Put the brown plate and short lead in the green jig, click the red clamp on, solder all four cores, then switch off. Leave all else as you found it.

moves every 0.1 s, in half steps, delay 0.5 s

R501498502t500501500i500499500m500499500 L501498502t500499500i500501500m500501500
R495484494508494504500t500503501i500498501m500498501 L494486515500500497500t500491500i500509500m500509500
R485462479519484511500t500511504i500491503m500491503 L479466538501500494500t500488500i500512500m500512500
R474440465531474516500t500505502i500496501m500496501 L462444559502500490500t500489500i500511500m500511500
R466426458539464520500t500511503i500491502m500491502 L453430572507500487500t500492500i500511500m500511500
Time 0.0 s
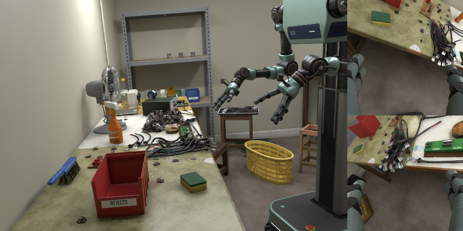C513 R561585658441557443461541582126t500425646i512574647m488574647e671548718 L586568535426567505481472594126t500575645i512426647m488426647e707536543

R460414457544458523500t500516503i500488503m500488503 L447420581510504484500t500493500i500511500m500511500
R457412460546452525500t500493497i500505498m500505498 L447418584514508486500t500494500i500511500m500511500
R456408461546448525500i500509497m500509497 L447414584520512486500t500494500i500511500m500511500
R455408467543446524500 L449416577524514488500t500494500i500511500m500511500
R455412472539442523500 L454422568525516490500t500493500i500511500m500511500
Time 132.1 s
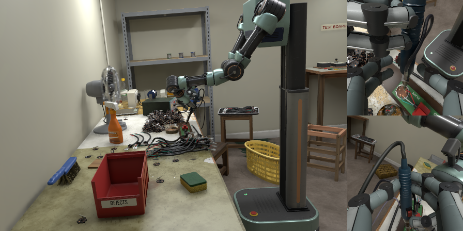C513 R528578684529515405415458467013t500485644i512515646m488515646e586543739 L520592679540569560565525429038t500528645i512473647m488473646e575537635

hold
hold
hold
R500498497 L502498499
hold
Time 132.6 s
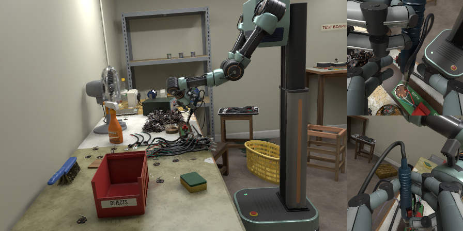C513 R528580683529514405415458467013t500485644i512515646m488515646e586543739 L520594679539569561565526429038t500528645i512473647m488473646e574537634

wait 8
Rt500529484i500472485m500470483
hold
R502496499 L502496499
R502492499 L502492499
R503488497 L502488499
R503484497 L503484497
R503482495 L502484496
R499486493 L499488493
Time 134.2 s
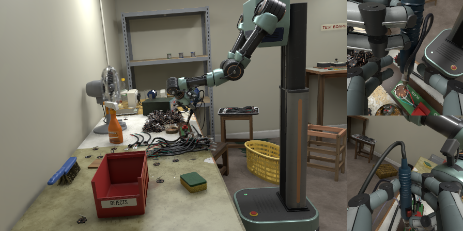C513 R528580683529515405415458467013t500485644i512515646m488515646e585542739 L520594679539569561565526429038t500528645i512473647m488473646e574537634

R497494490t500532481i500473486m500472486 L498494491
R497500493 L498500494
R502504496 L500504497
hold
R504500499
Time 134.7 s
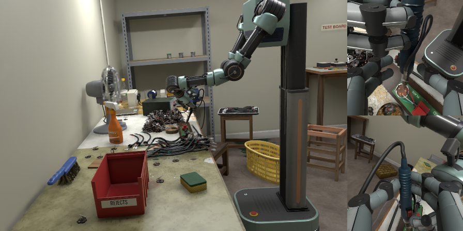C513 R528578683529515405415458467013t500485644i512515646m488515646e586543738 L519592679539569561565526429038t500528645i512473647m488473646e575537634

hold
R502498499 L503498500
hold
hold
R503500500 L503502500
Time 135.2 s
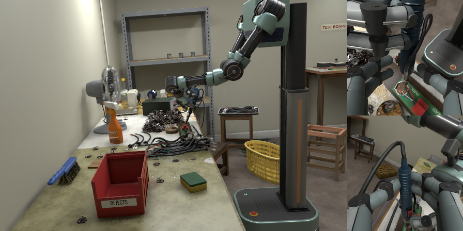C513 R527578682529515405415458467013t500485644i512515646m488515646e585543738 L518592677539569561565526429038t500528645i512473647m488473646e574537633

R503502500 L503504500500498500500
R501506502 L503506500
R502506499 L504506499
R502504499 L503506500
R502502499
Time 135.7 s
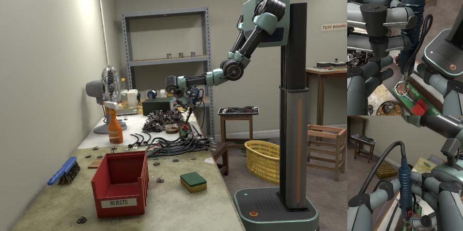C513 R527578682529515405415458467013t500485644i512515646m488515646e585542738 L519592678539569561565526429038t500528645i512473647m488473646e574537633

R503500500 L502500499
hold
hold
hold
R506498498 L506498501
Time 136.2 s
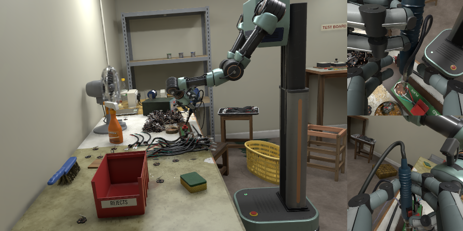C513 R527580682529514405415458467013t500485644i512515646m488515646e584542738 L519594678539569561566525429038t500528645i512473647m488473646e574537633

R509498498 L507498499
L507498499
hold
hold
hold
hold
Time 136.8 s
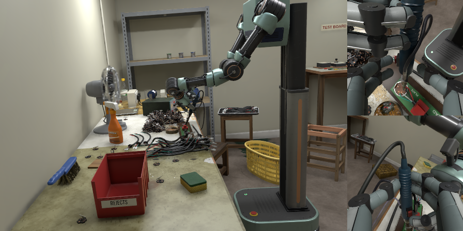C513 R527580682529515405415458467013t500485644i512515646m488515646e584542738 L519594678539569561566525429038t500528645i512473647m488473646e574537633

hold
hold
hold
R502498499
hold
hold
R502496499
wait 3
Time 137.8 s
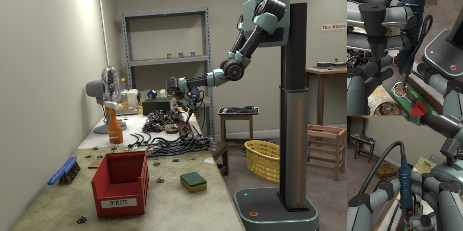C513 R527580682529515405415458467013t500485644i512515646m488515646e585542738 L519594678539569561566525429038t500528645i512473647m488473646e575537633

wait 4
L502496499
R502492499 L500492500
R502488499 L500486500
R503484500 L501484502
R504482505 L504484505
R505488506 L505488506
R506494508 L508494507
R507502505 L507502505
R504504502 L504504502
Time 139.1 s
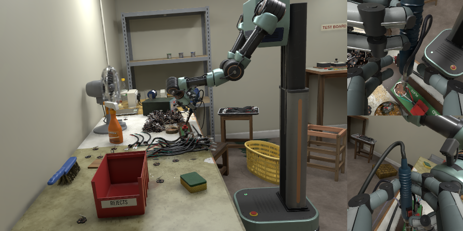C513 R527579682529515405415458467013t500485644i512515646m488515646e585542738 L519593678539569561566525429038t500528645i512473647m488473646e574537633

L502502499
L502500499
hold
hold
R503500497 L504500499
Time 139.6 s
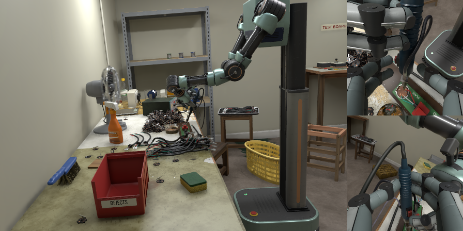C513 R528578684529515405415458467013t500485644i512515646m488515646e586543739 L520592679539569561566525429038t500528645i512473647m488473646e575538635

R503504497 L504504499500502500500
R503506497 L504506499
R503506497 L502506499
R504504499 L502504499
R504502499 L502502499
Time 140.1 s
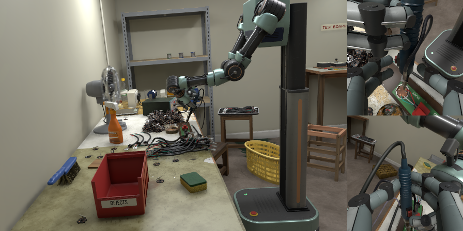C513 R528578684529515405415458467013t500485644i512515646m488515646e586543739 L520592679539569561566525429038t500528645i512473647m488473646e575538634

R503502500
hold
hold
hold
R504496499 L504498499
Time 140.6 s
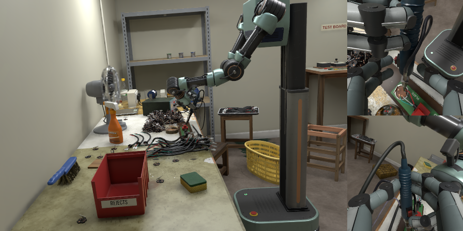C513 R528580683529514405415458467013t500485644i512515646m488515646e586543739 L520594679539569561565525429038t500528645i512473647m488473646e575537634

R507496499 L506498501
hold
R504498499
hold
hold
hold
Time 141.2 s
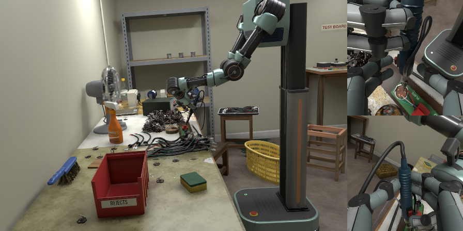C513 R528580684529515405415458467013t500485644i512515646m488516647e585543739 L520594679539569561565525429038t500528645i512473647m488473646e575537634

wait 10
R502492499 L502492499
R499488498 L500488497t500496500i500505499m500504500
R495484497 L495484497t500495500i500506499
R489482493 L489484493m500505500
R484486490 L482486491t500495500i500505500m500504500
R483494488 L484494490t500496500i500504500m500504500
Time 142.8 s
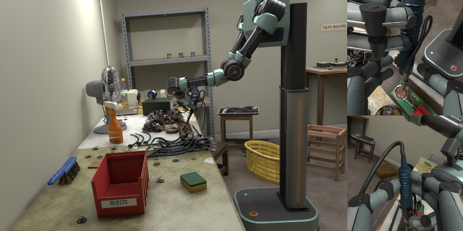C513 R528580684529515405415458467013t500485644i512515646m488516647e586543739 L520594679539569561565525429038t500528645i512473647m488473646e575537634

R488500492 L489502493t500499500i500499500m500501500
R497504497 L497506497t500497499i500503499m500502500
Lt500493497i500506498m500504498
L506498501500500500500t500490496i500509497m500506498
Lt500491497
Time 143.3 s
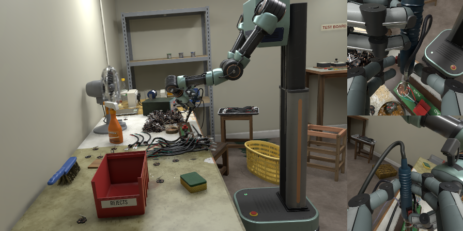C513 R526578683529514405415458467013t500485644i512515646m488515647e584542738 L518591678539569561565525429028t500523645i512477646m488478646e573536634

L503498500t500494498i500507498
Lt500499500i500502500m500501500
Lt500502500i500499500m500498500
Lt500503500i500497500m500496500
Lt500503500i500497500m500495500
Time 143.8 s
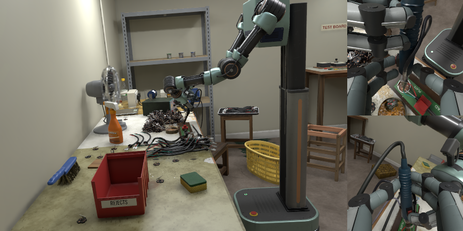C513 R524578682529515405415458467013t500485644i512515646m488515647e582541738 L516592677539569561566525429022t500520644i512478646m488483645e571535633

Lt500504500i500496500m500495500
Li500498500
Lt500503500m500496501
Lm500496501
Lt500502500
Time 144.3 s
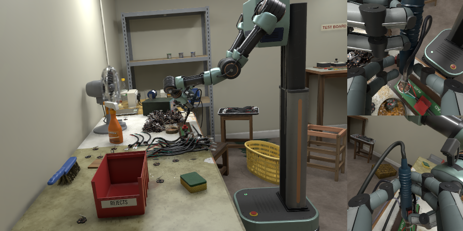C513 R524578682529515405415458467013t500485644i512515646m488515647e582541738 L516592678540569561566525429025t500522645i512476646m488482645e571535633

Lt500502501m500497501
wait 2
R504500499 L503500500
R506504501 L503502500500498500500
R506506501 L503504500
R503506500 L504506499
R502504499 L504506499
R502502499 L502504499
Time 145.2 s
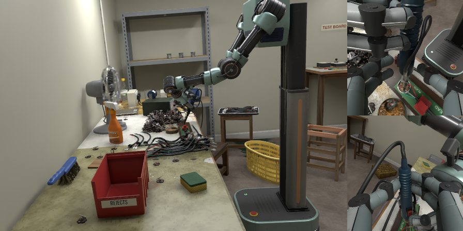C513 R524578682529515405415458467013t500485644i512515646m488515647e582541738 L516592678540569561565525429038t500528646i512474646m488473647e571535633

hold
R502500499
hold
R502500499
hold
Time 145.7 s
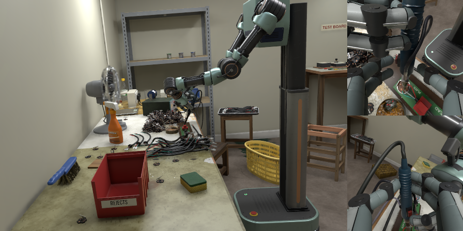C513 R525580682529514405415458467013t500485644i512515646m488515647e581540738 L516594678539569561566525429038t500528646i512474646m488473647e571535633

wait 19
R502496499 L502494499
R502490499 L502488499
R500484500 L501484502
R500482503 L501482504
R499486506 L499486508
R499494508 L498494507
R499500506 L498502504
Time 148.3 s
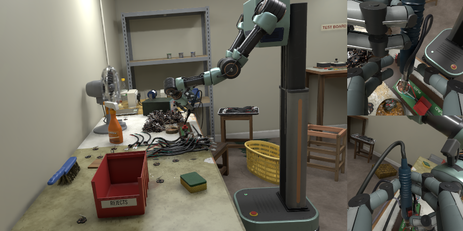C513 R524580682529515405415458467013t500485644i512515646m488515647e581540738 L516594678539569561566525429038t500528646i512474646m488473647e570535633

R501504502 L500506500
hold
hold
hold
hold
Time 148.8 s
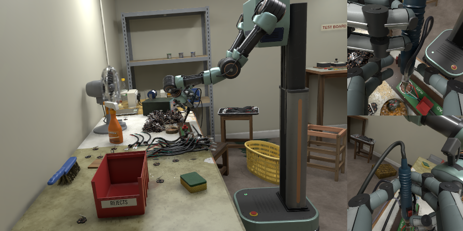C513 R524578683529515405415458467013t500485644i512515646m488515647e581540739 L515591679539569561566525429038t500528646i512474646m488473647e570534634

R502498499 L503498500
L503500500
R502502499 L503502500501502502500
R503504497 L503504500
R503504497 L503504500
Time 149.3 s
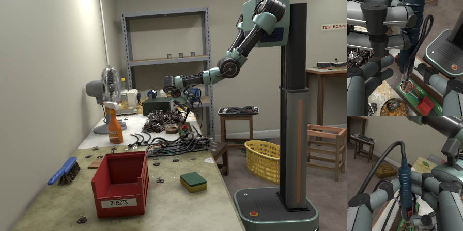C513 R523578684529515405415458467013t500485644i512515646m488515647e581540739 L515592679539569561566525429038t500528646i512474646m488473647e570534634

R502504499 L503504497
R502504499 L503504497
hold
hold
hold
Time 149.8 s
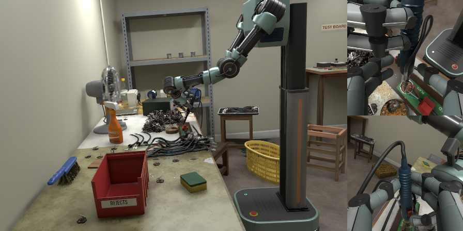C513 R523579684529515405415458467013t500485644i512515646m488515647e580540739 L515593679539569561565526429038t500528646i512474646m488473647e569534634

L500498500
R500500500
hold
hold
hold
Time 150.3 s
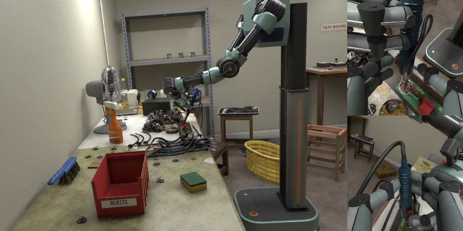C513 R523580683529514405415458467013t500485644i512515646m488515647e579539739 L515594679539569561565526429038t500528646i512474646m488473647e569533634

hold
hold
hold
hold
hold
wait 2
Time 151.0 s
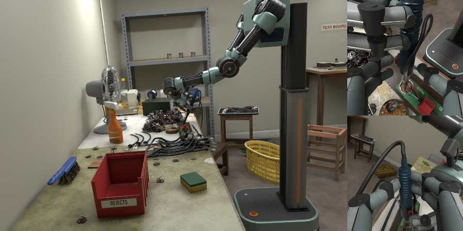C513 R523580683529514405415458467013t500485644i512515646m488515647e579539739 L515594679539569561565526429038t500528646i512474646m488473647e569533634

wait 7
R502496499 L503494500
R503490497 L503488500
R503480497 L503480500
R503472500 L503474497
R503478500 L504480499
hold
hold
hold
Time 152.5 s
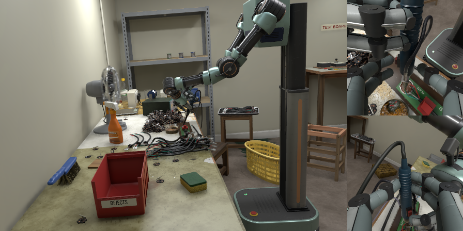C513 R523580683529515405415458467013t500485644i512515646m488515647e580539739 L515593679539569561565526429038t500528646i512474646m488473647e569533634

R502496499 L494484487t500504500i500496500m500496500
R506492501501500502500 L487468474503498503500
R517486505503500507500 L481450464506496508500t500503500i500496500
R531482513505498519500 L479440458510494512500
R554490528509494534500 L478428454515492519500
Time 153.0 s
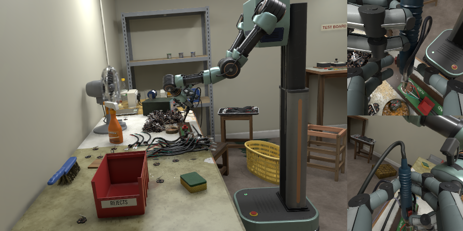C513 R523576684529515405415458467013t500485644i512515646m488515647e581540739 L515590679539569561565526429038t500528646i512474646m488473647e570534634

R572500542512492547500 L478422454519490523500
R583512549514488553500 L483428460520490522500
R585520555515482557500 L485436466519490521500
R572524560517478556500 L492464481513494513500
R558526566518476555500 L497486493
